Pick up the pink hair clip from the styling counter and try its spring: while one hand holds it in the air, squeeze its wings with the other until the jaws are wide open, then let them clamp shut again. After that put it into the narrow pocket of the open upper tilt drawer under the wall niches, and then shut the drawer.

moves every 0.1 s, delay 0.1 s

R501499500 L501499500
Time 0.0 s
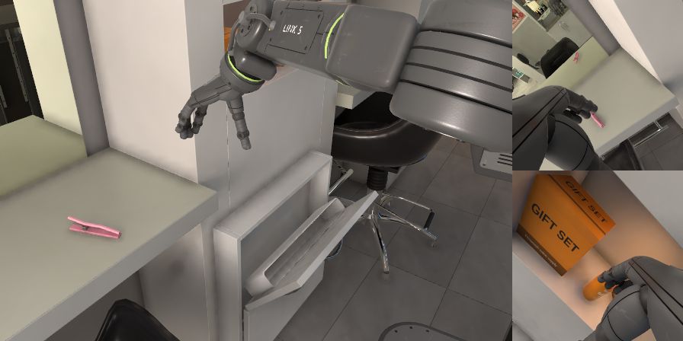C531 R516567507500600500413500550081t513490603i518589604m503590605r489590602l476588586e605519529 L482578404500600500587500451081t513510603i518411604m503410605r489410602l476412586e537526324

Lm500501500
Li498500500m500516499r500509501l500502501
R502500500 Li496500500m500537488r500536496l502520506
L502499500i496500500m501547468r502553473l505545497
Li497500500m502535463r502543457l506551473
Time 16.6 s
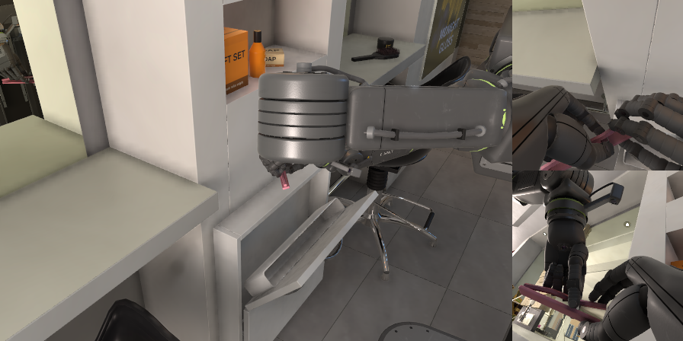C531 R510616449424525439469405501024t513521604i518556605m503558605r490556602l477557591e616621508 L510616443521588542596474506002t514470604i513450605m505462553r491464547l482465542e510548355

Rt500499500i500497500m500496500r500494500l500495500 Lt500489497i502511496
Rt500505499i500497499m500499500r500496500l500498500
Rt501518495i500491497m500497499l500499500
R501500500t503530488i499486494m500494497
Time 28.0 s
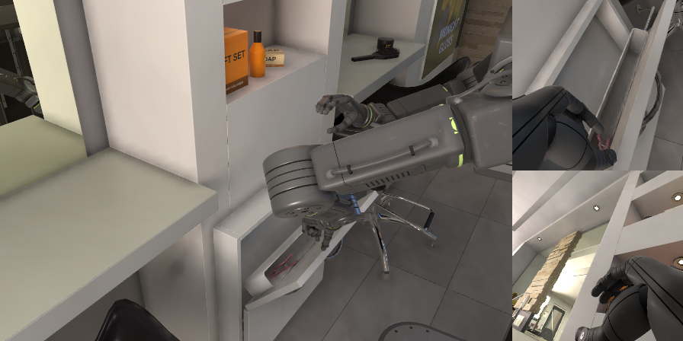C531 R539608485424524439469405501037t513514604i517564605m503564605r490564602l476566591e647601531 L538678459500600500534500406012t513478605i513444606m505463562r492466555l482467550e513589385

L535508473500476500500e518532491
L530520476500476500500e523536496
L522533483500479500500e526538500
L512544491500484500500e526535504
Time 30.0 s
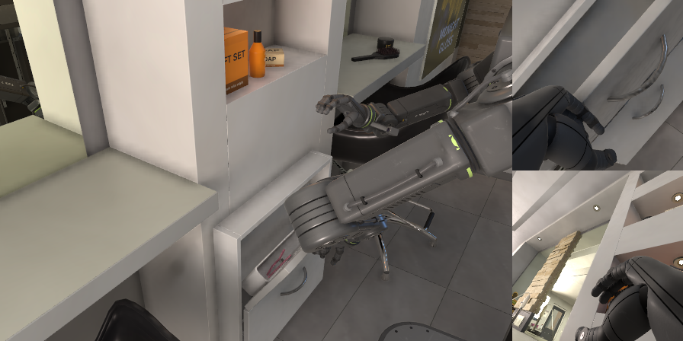C531 R539608485424525439469405501037t513514604i517564605m503564605r490564602l476566591e646601531 L541688457500600500570500429011t513478605i513445605m506464561r492466556l482467550e522603386

L465485525m499498502e490482515
L465487524e493485514
L467490522e495487514
L472493519i500501500
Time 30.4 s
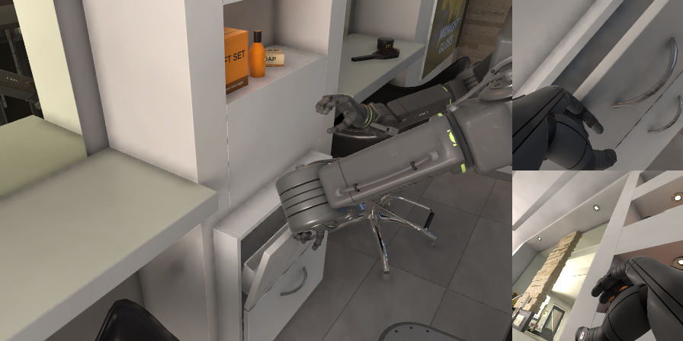C531 R539608485424525439469405501037t513514604i517564605m503564605r490564602l476566591e646601531 L529683465500600500570500429012t513478605i512443605m505464563r492466556l482467550e519598390

L477495516m500499501
L482497513
L486498509
L490499506m500500499
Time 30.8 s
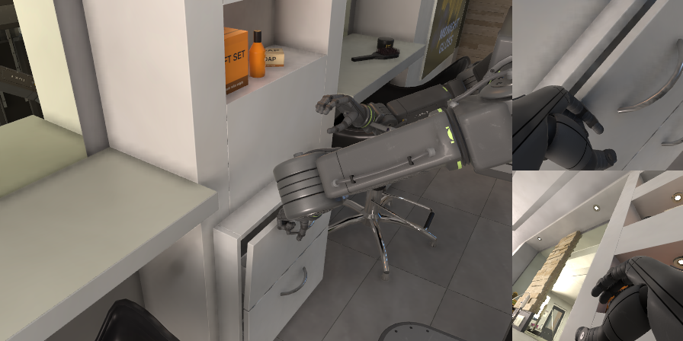C531 R539608485424525439469405501037t513514604i517564605m503564605r490564602l476566591e646601531 L521681471500600500570500429012t513478605i512444605m505463563r492466556l482467550e518595394

L493499504m500501499
L495499503
hold
L498499501
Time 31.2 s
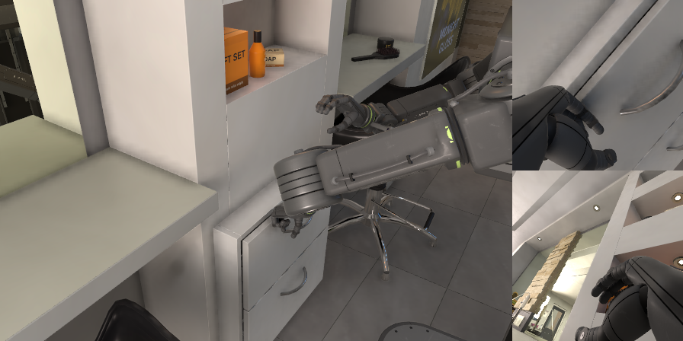C531 R539608485424525439469405501037t513514604i517564605m503564605r490564602l476566591e647601531 L518681473500600500570500429011t513478605i512444605m505464562r492466556l482467550e518595395

hold
Li500499500m500499501
hold
Li500498500m500498502
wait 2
L503498497t500505500i500492500m500498502
L508496493t500510500i500484500
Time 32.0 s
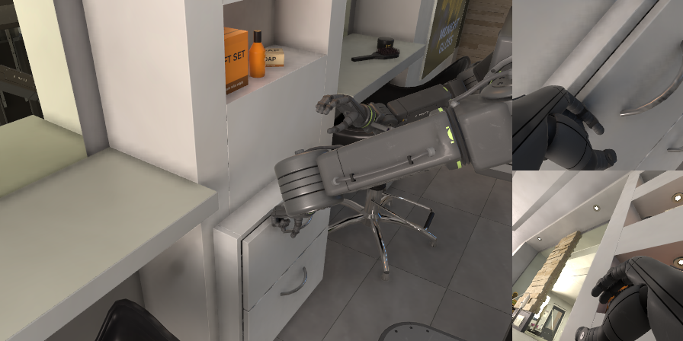C531 R539608485424525439469405501037t513514604i517564605m503564605r490564602l476566591e646601531 L518681473500600501570500429011t513478605i513445605m505464562r492466556l482467550e518595395

L518492486t500510500i500483499m500498502e496497491
L528487479i500486499m500500499e495496487
L535482475i500498500m500501499e494495484
L537478473i500504501
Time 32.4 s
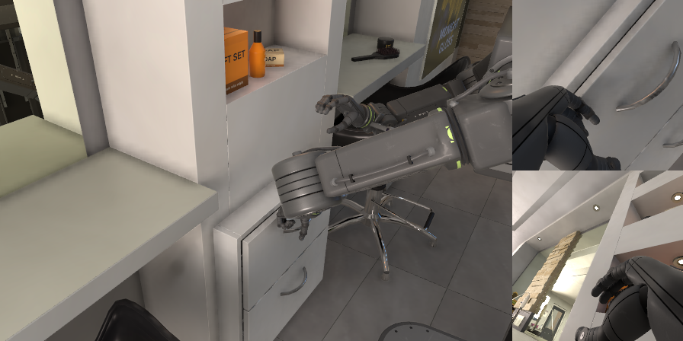C531 R539608485424524439469405501037t513514604i517564605m503564605r490564602l476566591e646601531 L522679470500600500570500429030t512488605i513428605m505462564r492466556l482467550e517594393

L535475474
L532474476
L525478481i500502500
L519483487e497496495
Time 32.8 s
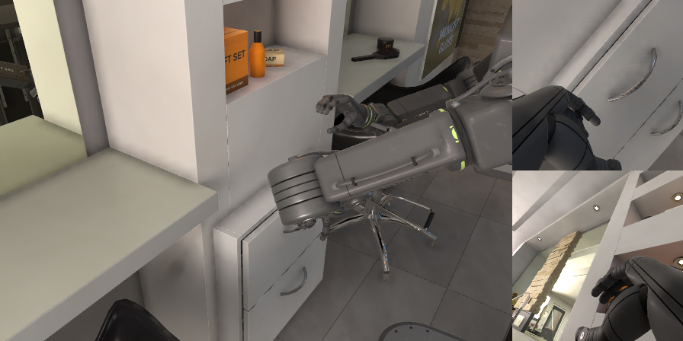C531 R539608485424524439469405501037t513514604i517564605m503564605r490564602l476566591e646601531 L534671462500600500570501429029t512489605i513431606m505463563r492466556l482467550e515593387

L511490492
hold
hold
hold
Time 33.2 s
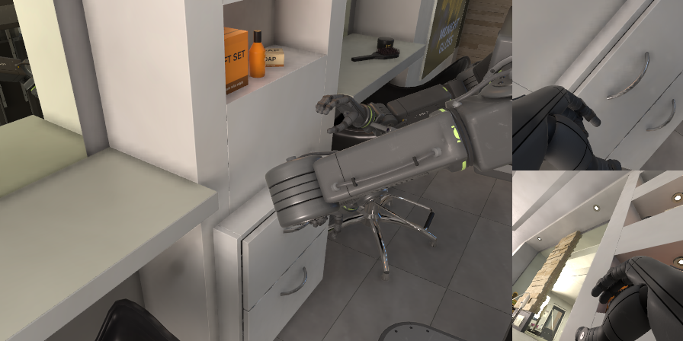C531 R539608485424525439469405501037t513514604i517564605m503564605r490564602l476566591e646601531 L539667458500600500570500429029t512489605i513433605m505463563r492466556l482467550e515592385

hold
hold
hold
hold
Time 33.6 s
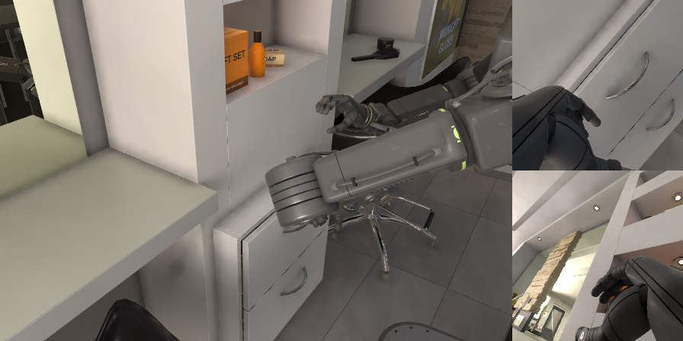C531 R539608485424525439469405501037t513514604i517564605m503564605r490564602l476566591e646601531 L539667458500600500570500429029t512489605i513433605m505463563r492466556l482467550e515592385

hold
hold
hold
hold
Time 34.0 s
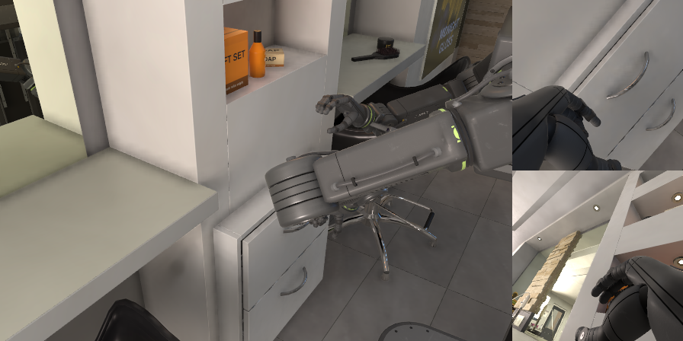C531 R539608485424525439469405501037t513514604i517564605m503564605r490564602l476566591e646601531 L539667458500600500570500429029t512489605i513433605m505463563r492466556l482467550e515592385

done
